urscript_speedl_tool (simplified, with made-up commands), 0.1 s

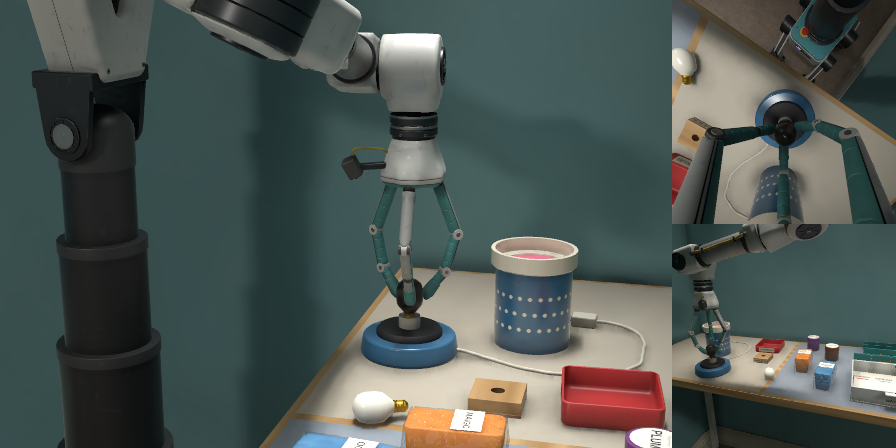R 96 424 1281, 1 100 0, 23 0 97, 28, tips 0 -20 198, 21 11 199, -15 8 198. Base. Camera 505, 0 25 97, 100 1 0

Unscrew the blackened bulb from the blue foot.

speedl(in_tool([-0.002, 0.001, -0.003, -0.01, 0.01, -2.02]), a=5)
rq_move(237)
set_thumb([0.000, 0.000, 0.000])
set_index([0.000, 0.000, 0.000])
set_middle([-0.010, 0.008, 0.009])
set_base([0.000, 0.000, 0.00])
